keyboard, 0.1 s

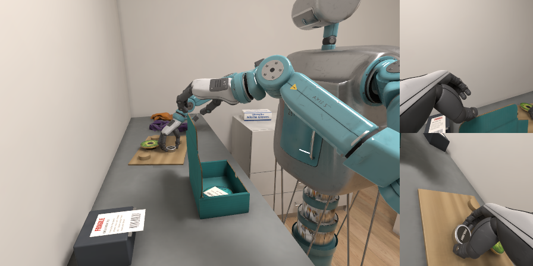R -152 420 1029, 0 100 0, -84 0 -55, 42, tips 15 17 124, 21 74 125, 4 74 125. L -15 129 583, -37 67 65, 92 34 17, 31, tips 15 -24 124, 21 -70 125, 4 -70 125. Base. Camera 443, -1 32 95, 100 3 0

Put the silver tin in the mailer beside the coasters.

R> r1 x16 thumb 0 2 0 index 0 -3 0 middle 0 -3 1
